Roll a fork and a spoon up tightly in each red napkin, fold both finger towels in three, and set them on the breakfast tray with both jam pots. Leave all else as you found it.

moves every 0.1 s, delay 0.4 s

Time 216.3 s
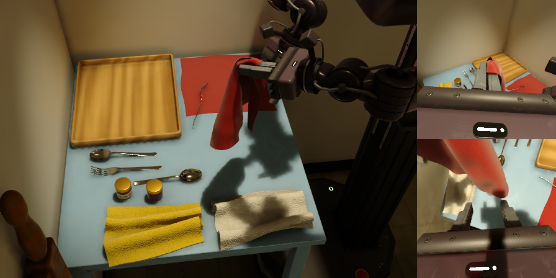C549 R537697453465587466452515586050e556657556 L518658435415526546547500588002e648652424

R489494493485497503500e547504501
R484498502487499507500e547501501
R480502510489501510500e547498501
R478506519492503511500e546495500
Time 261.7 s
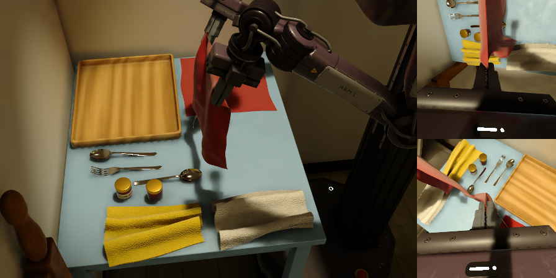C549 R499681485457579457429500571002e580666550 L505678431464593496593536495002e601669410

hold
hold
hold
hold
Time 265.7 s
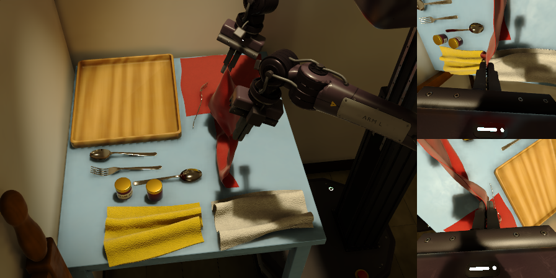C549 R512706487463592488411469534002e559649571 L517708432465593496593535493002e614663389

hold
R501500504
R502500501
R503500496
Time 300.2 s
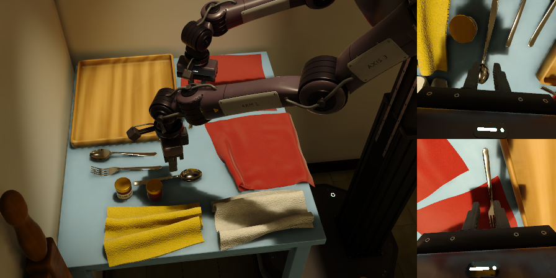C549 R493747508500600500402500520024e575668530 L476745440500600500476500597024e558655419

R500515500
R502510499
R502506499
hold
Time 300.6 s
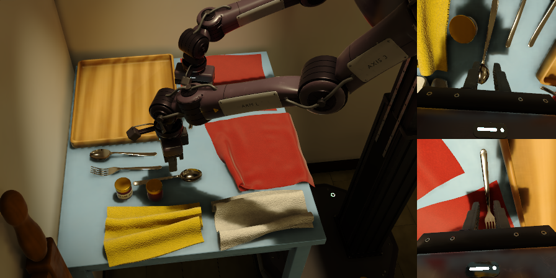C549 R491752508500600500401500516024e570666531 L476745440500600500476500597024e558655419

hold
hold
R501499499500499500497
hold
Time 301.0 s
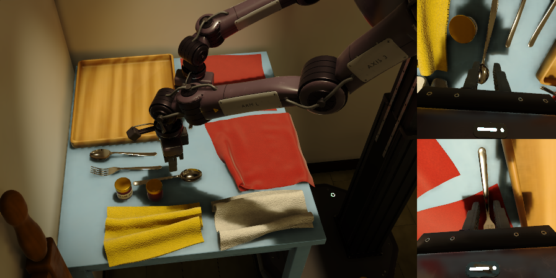C549 R490759508500600500401500515024e567666531 L476745440500600500476500597024e558655419

hold
hold
hold
hold
hold
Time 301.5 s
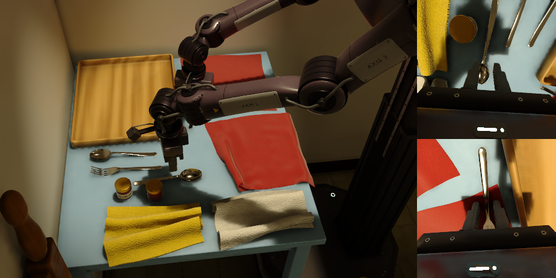C549 R490759508500600500401500514024e567666531 L476745440500600500476500597024e558655419

hold
R501499499500500500497
R501499499500500500497
R501499500500500500497
R501499500500500501497
R501499499500500501497
R502499499500500500497
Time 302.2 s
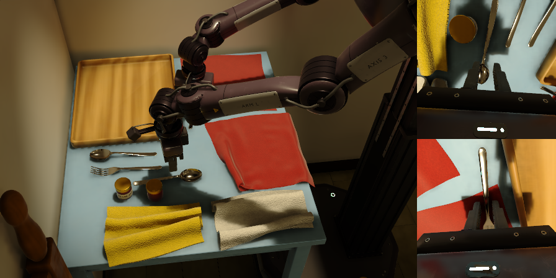C549 R490759508500600500401500514020e567666531 L476745440500600500476500597024e558655419

R501499500500500500497
R501499500500500500497
hold
R501499499501500500497
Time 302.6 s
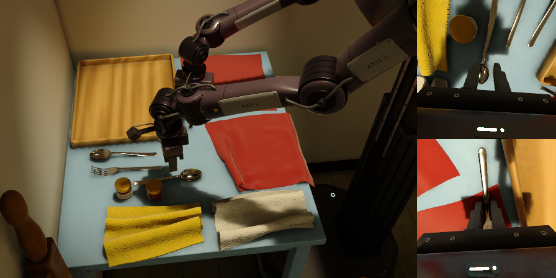C549 R490759508500600500401500514012e567666531 L476745440500600500476500597024e558655419

hold
hold
hold
hold
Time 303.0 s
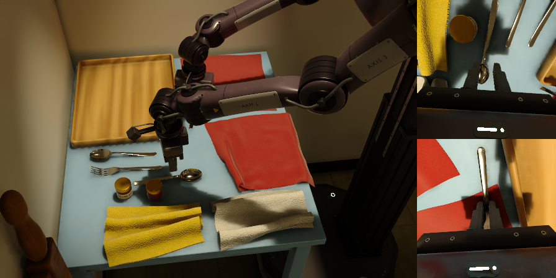C549 R490759508500600500401500514007e567666531 L476745440500600500476500597024e558655419

R502492499 L501501499500501502500
R503484499 L500503498499502503500
R507479497 L499505496499503505500
R510479495 L497506496499503507500
R515484492 L498507496499503507500
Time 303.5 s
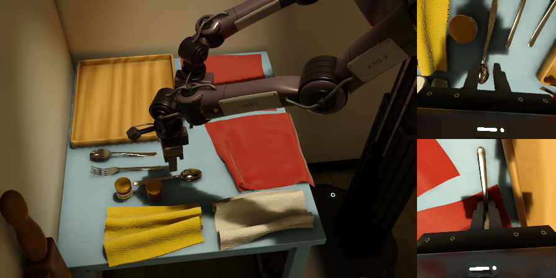C549 R490759508500600500401500514007e567666531 L476745440500600500476500597024e558655419

R520490487500499500500 L499507497499503506500
R527494479500497500500 L499507497499503506500
R533496473500495500500 L499507498499502505500
R538497469500494500500 L500507498499502503500
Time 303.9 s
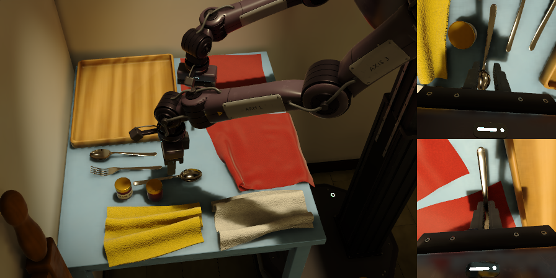C549 R493751507500600500401500514007e572667531 L475748440491600499481500598024e560656418

R540497467500494500500 L500506499
R540498468500495500500 L500505499500500501500
R540499470500495499500 L501505500
R539500472500495499500 L502506500
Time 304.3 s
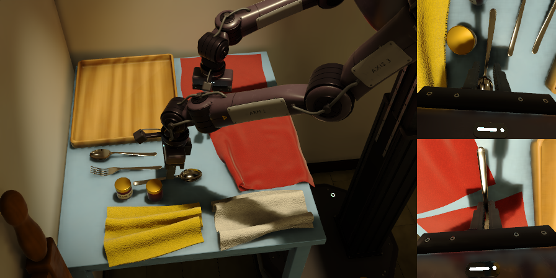C549 R504748499500600500400500510007e582668531 L474751439484599497484500599024e561658417

R537502475500495500500 L501505500
R537505476500495500500 L501504499
R536507477500495500500 L502504499
R536509478500495500500 L502504499
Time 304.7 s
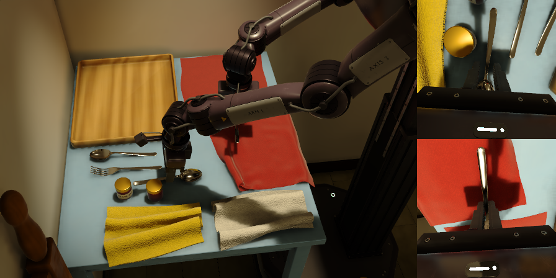C549 R523748483500600500400500500007e590668534 L474755439483598497485500599024e559656418

R534509480499496500500 L501504500
R529508484499497500500 L501503500
R522506489500498500500 L501501500
R512503494
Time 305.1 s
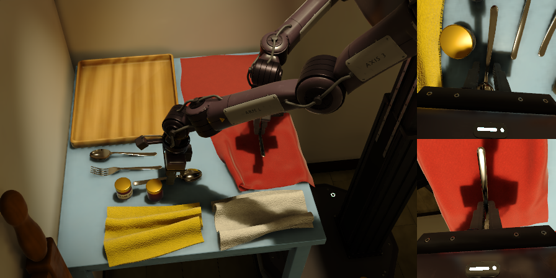C549 R537750474500600500400500494007e592667538 L474757438483598497485500599024e557654419

R504501497500499500500
hold
hold
hold
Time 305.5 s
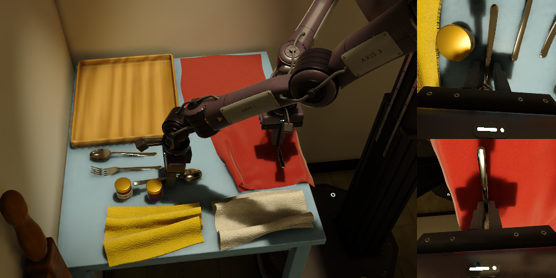C549 R550754467500600500401500489007e591667540 L474759439483598497485500599024e553651420

R501499500
L503498499
hold
hold
hold
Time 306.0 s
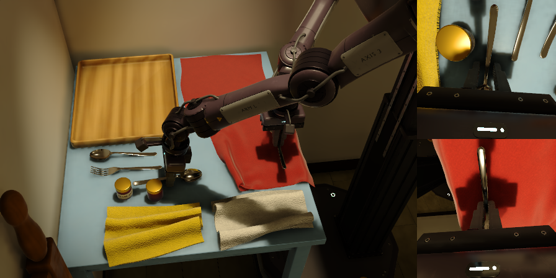C549 R550754467500600500401500488007e591667540 L473759439483598497485500599024e553651420

R501502500
R501505500
R501507499 L502498500
R500508499
R500507500
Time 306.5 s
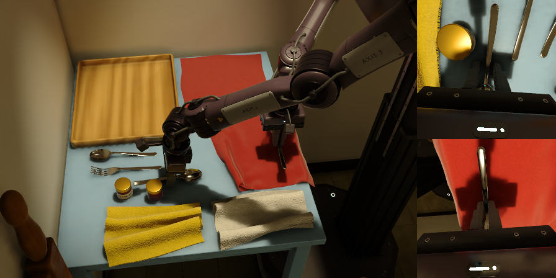C549 R550754467500600500401500488007e591667540 L474759438483598497485500599024e554652420

R501506500
hold
hold
hold
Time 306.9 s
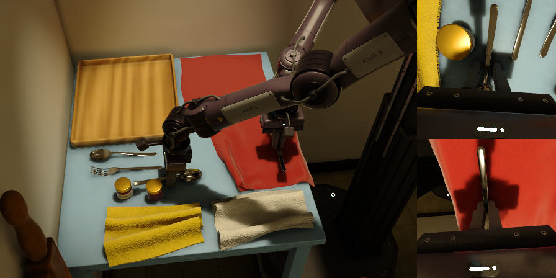C549 R550757466500600500401500488007e589667539 L474759439483598497485500599024e554652420

R501500500500500500515 L502498499500500500497
hold
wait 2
L501499500500500500497
hold
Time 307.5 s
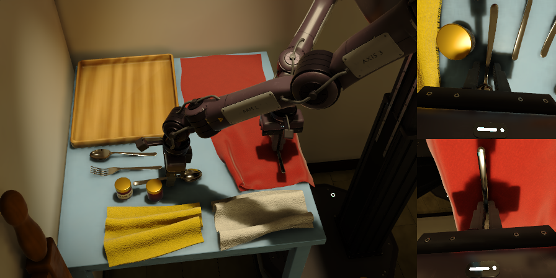C549 R550759466500600500401500488007e589667539 L474759438483598497485500599024e554652420

L502498500500500500497
hold
L502498499500500501497
hold
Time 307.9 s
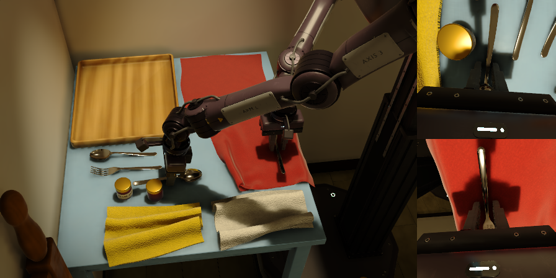C549 R550759466500600500401500488022e589667539 L474759438483599497485500599018e554651420

L502499499500500500497
hold
L502498500500500500497
hold
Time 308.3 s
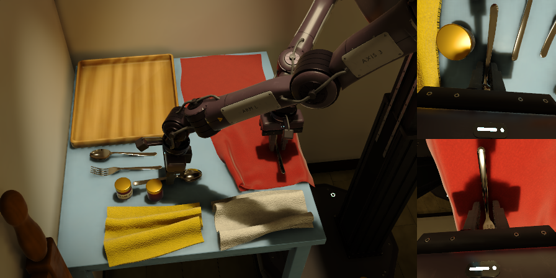C549 R550759466500600500401500488022e589667539 L474759439483598497485500599012e554652420

hold
hold
hold
L501498500500500500506
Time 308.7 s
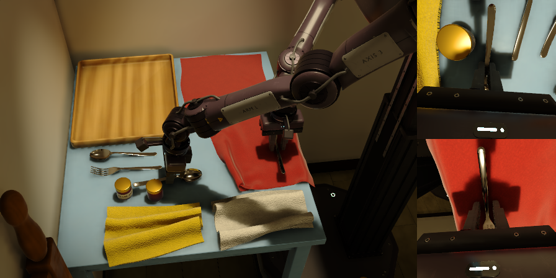C549 R550759466500600500401500488022e589667539 L474759439483598497485500599006e554652420

hold
hold
hold
hold
hold
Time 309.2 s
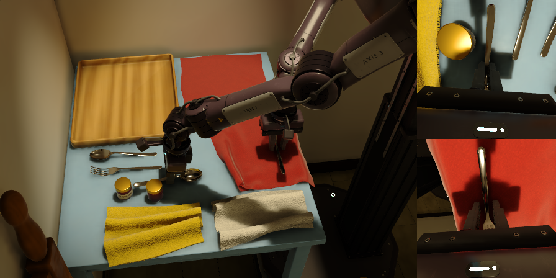C549 R550759466500600500401500488022e589667539 L474759438483598497485500599006e554652420

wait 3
R501500500
hold
hold
R501494501 L502496499
R500487501 L502494499
R501482500 L503491500
R501479500 L503488501
R499479505500502500500 L504487500
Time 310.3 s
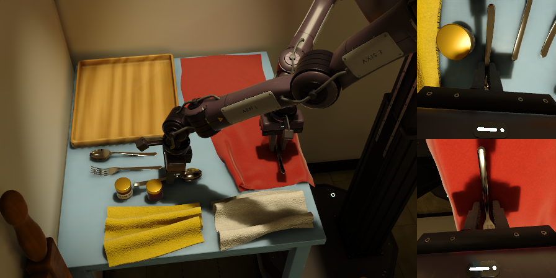C549 R550759467500600500401500488022e589667539 L474759439483598497485500599006e554652420

R497481513500504500503 L506487500
R493484524500507500500 L512486503
R490487533500510500504 L519485504
R491490534500510500500 L521487505
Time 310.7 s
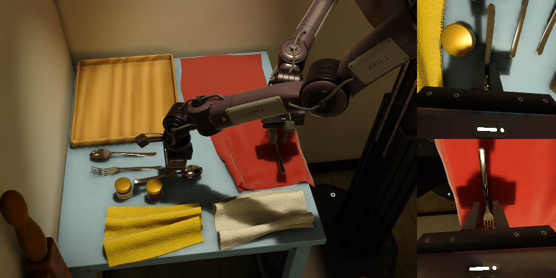C549 R550752467500600500401500488022e591667541 L474756439483598497485500599006e559656418

R493493528501508500500 L519490504
R496497515 L511495502
R498499504 L504499500
hold
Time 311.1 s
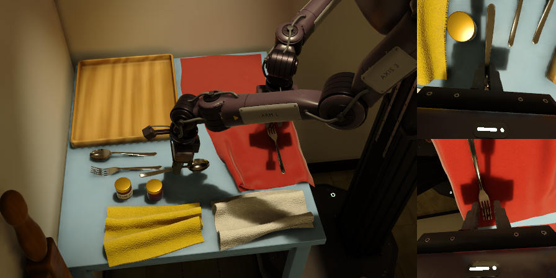C549 R546744479500600499400500501026e600665544 L480749440483598497485500599006e569662415

hold
hold
hold
hold
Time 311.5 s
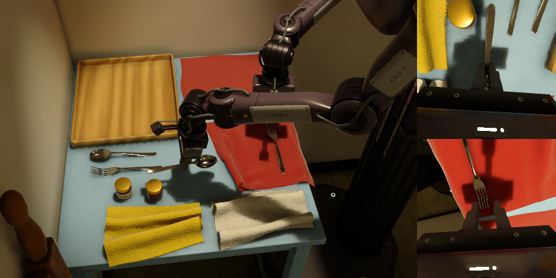C549 R544743484500600500400500506026e605663545 L484748441483598497485500599006e574664414

R502499499
hold
hold
hold
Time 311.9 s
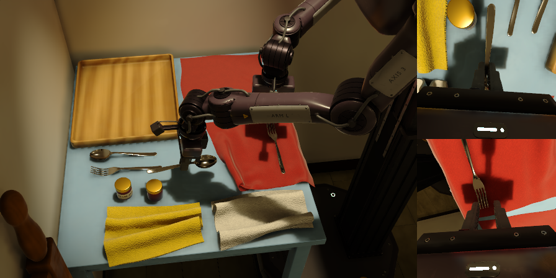C549 R544743484500600500400500506026e604663545 L484748441483598497485500599006e574664414

R496499507500504500500 L505498501501497500500
R491497515500508500503 L510496503501493500500
R486495522500512500500 L516495504500489500500
R483495528500514501500 L519495505499486500500
R482496532500514500500 L522496506500485500500
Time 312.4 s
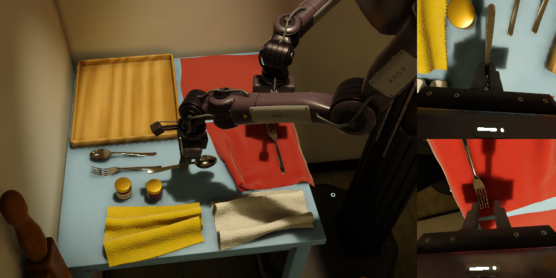C549 R545743484500600500400500506026e604663545 L484748441483598497485500599006e574664414

R481496534500513500500 L522495507500485500500
R483498535500512500500 L522496507500484500500
R484499535500510500504 L522496507500484500500
R485499535501508500500 L523497507500484500500
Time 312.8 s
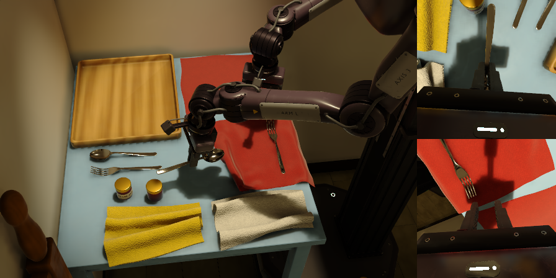C549 R538741494500600500402500522029e610663542 L490746443484599495470500595006e580666414

R486499533501507501500 L522497508500484500500
R490499528500506501500 L523498508500484500500
R493499520500504500500 L523498508500485500500
R496499511 L524499508500485500500
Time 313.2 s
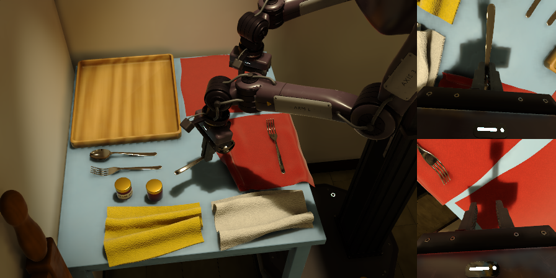C549 R530740511501600499409501541033e612664533 L500744446485598491445500584006e586668414

L524500508499484500500e504501498
L525500509500483500500
L526500509500482499500
L526500511500482499500
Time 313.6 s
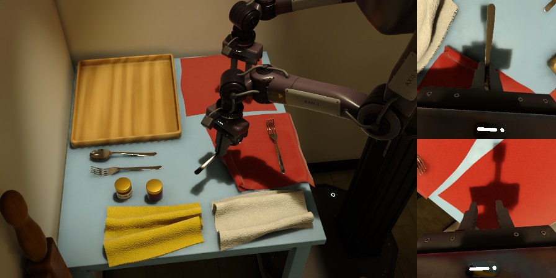C549 R525740522500600499412501547033e610666528 L510744450488599488427500568006e590668414

L526501512500482500500
L527502512500482500500
L527503512500482500500
L526503511500483500500
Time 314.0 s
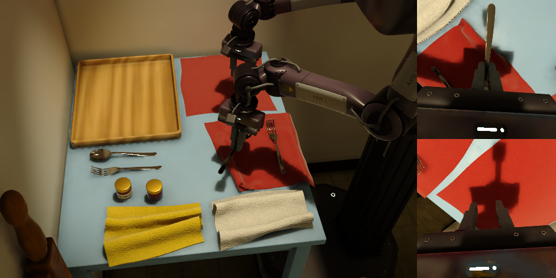C549 R525740522500600500412500547033e610666528 L521744454492598485411500546006e593669414

L525503511500484500500
L524503511500485500500
L523504510500487500500
L521505508500490500500e507500504
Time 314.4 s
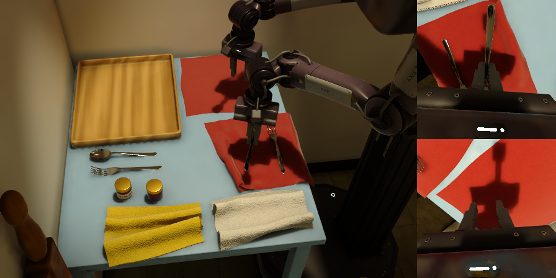C549 R525740522500600500412500547033e610666528 L532745460496598483402500520006e595669417

L519506507500492500500e506500499
L517509506500493500500e507500500
L515512505500495500500e508499502
L511512504501497500500e507500502
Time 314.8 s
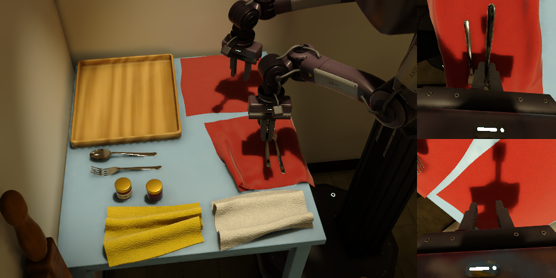C549 R525740522500600500412500547033e610666528 L541747464500598483400500501006e599668422

L508509503501498500500e506500502
hold
hold
L501500499
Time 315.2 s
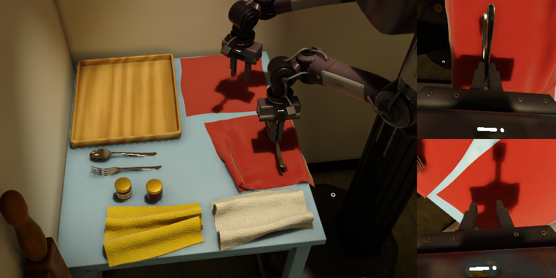C549 R525740522500600500412500547033e610666528 L549752468502598482400500490006e602668422

L501500499
hold
hold
L500499500
